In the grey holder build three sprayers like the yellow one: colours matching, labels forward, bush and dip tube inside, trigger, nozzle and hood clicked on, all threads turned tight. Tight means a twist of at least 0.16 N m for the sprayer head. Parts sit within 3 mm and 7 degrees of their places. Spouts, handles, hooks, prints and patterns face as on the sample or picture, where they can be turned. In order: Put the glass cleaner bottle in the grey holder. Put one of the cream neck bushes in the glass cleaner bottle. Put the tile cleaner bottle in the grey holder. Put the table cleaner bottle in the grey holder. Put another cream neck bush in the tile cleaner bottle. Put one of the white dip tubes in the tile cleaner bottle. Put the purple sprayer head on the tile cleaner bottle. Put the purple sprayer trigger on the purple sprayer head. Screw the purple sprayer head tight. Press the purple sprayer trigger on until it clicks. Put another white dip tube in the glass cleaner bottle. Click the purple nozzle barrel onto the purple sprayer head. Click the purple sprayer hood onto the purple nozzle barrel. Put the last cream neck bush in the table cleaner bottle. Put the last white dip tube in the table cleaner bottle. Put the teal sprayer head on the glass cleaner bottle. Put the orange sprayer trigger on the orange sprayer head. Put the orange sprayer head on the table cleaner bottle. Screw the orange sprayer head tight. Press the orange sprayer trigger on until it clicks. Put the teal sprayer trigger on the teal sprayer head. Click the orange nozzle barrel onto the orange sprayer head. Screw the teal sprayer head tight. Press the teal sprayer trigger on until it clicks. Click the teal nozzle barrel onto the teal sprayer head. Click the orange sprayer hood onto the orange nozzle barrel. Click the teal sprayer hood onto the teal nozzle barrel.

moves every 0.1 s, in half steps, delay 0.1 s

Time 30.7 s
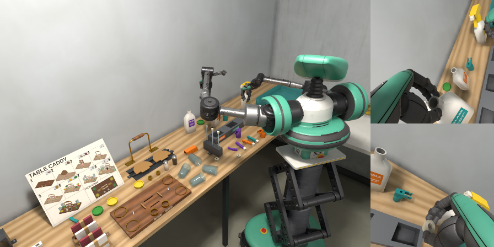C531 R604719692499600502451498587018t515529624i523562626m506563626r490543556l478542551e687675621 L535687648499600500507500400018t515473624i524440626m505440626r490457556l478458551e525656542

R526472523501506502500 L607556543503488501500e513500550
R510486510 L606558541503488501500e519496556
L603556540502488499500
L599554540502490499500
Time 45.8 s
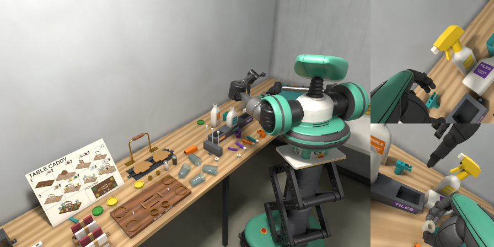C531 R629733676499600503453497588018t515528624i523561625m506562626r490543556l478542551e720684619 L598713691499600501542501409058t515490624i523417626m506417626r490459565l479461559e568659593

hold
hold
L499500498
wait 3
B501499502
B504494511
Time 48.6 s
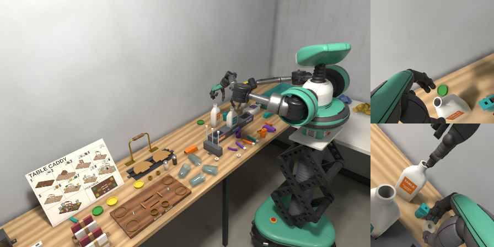C531 R583733688498600501415497553018t515528624i523561625m506562626r490543556l478542551e691684684 L549714686499600500582501443059t515490624i523417626m506417626r490459565l479461559e572659585

hold
R501496497 L498498496
R498482492 L485500490500506500500
R491462484 L467502481500514500500
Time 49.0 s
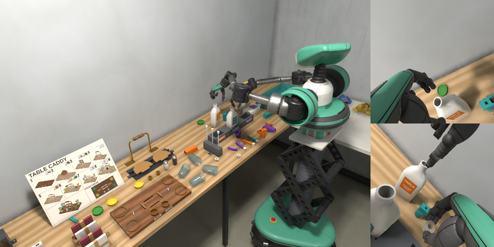C531 R583732687498600502415497553018t515528624i523561625m506562626r490543556l478542551e691684684 L548713685499600500581501441059t515490624i523417626m506417626r490459565l479461559e572659584

R485438472 L447502469500520500500
R482420462500502500500 L438502461502524499500
R478410451 L447502465502522499500
R472416440500502500500e457462491 L462502475500516500500
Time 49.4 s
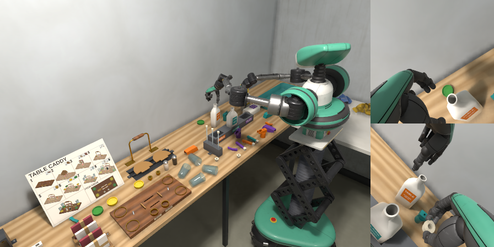C531 R580717679497600501416497554018t515528624i523561625m506562626r490543556l478542551e686679683 L537714678499600500571501429059t515490624i523417626m506417626r490459565l479461559e566661575

R469450430 L483500489500508500500
R468488428499502498500 L494500497
R473512442
R481516460
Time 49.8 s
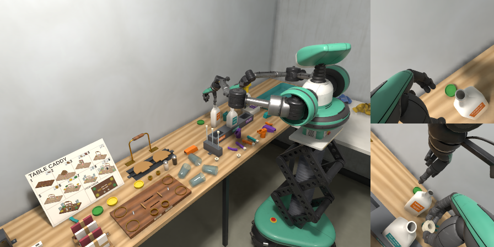C531 R574711666498600501417498555018t515528624i523561625m506562626r490543556l478542551e676676679 L534714676499600500568501427059t515490624i523417626m506417626r490459565l479461559e565661574

R491512480
hold
hold
hold
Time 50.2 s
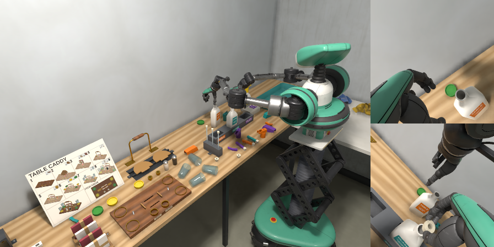C531 R572713663498600501417498555018t515528624i523561625m506562626r490543556l478542551e674677678 L534714676499600500568501427059t515490624i523417626m506417626r490459565l479461559e565661574

R498514501503500501500
R498526501504500500500
R498528501504500500500
R498522501
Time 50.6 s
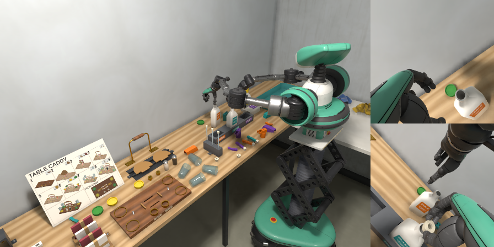C531 R572717663498600503417496555018t515528624i523561625m506562626r490543556l478542551e674678678 L534714676499600500568501427059t515490624i523417626m506417626r490459565l479461559e565661574

R500518500
R502516499
R503514501
R501512502
